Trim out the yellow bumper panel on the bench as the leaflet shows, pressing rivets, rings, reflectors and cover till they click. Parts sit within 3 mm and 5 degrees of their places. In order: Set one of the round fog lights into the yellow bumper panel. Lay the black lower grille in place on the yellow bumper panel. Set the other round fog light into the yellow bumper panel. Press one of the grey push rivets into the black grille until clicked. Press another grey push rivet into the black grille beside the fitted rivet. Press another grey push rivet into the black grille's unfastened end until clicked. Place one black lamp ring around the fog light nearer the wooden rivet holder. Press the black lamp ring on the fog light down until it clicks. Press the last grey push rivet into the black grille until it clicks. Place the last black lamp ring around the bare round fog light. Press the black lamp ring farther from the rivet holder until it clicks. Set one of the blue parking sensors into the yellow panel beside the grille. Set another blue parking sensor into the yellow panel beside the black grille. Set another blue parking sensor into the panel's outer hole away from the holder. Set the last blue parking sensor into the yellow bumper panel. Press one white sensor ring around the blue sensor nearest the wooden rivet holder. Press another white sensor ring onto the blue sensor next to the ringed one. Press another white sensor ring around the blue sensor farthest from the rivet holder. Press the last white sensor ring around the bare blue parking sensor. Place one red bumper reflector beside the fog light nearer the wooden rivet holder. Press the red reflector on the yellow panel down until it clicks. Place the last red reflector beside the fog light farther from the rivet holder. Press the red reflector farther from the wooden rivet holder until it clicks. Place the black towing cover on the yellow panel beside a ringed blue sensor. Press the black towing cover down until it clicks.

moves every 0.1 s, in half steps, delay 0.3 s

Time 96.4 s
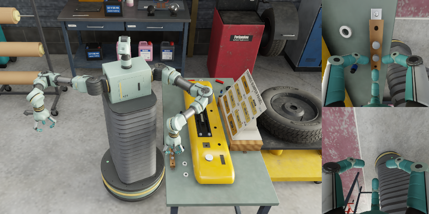C540 R324809568500600500549500587054t500465636i530517636m470517636e315764637 L522829540500600500415500448034t500525632i521487632m478487632e570756590

Lt500497500m504503500
Lt500497500i496502500m504503500
Lt500497500i496502500m504502500
Lt500496500m504502500
L500498503t500496500i496502500m504502500
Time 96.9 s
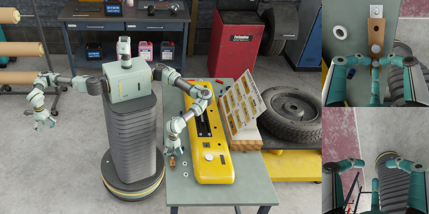C540 R324809568500600500549500587054t500465636i530517636m470517636e315764637 L522835540500600500415500447020t500518632i516491632m484491632e570760589

Lt500501500i498501500m499500500
Lt500493495i490506493m511506492
Lt500485488i480512482m520512481
Lt500483487i479512480m522513479
Lt500485489i482511483m519511483
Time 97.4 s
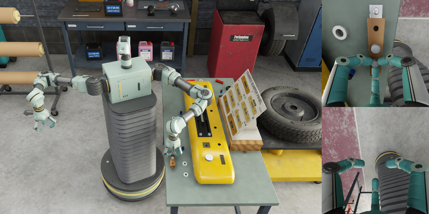C540 R324809568500600500549500587054t500465636i530517636m470517636e315764637 L522835540500600500415500448015t500516633i513492633m487492633e570760589

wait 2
L500492503
L501488501
L501478501
L501472501
L500464503
